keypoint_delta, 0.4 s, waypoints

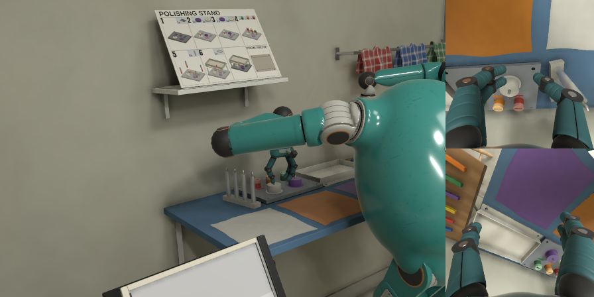R 561 377 1727, 0 100 -1, -39 -1 -92, 126, tips 0 -75 146, 12 74 147, -12 74 147. L 179 460 1545, -6 99 14, -90 0 -44, 44, tips 0 31 145, 12 -30 147, -12 -30 147. Base. Camera 558, -2 21 98, 100 7 0

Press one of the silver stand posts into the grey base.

R500500500 L467510455504501499493501501t500499501i500502501m500502501 B500500500
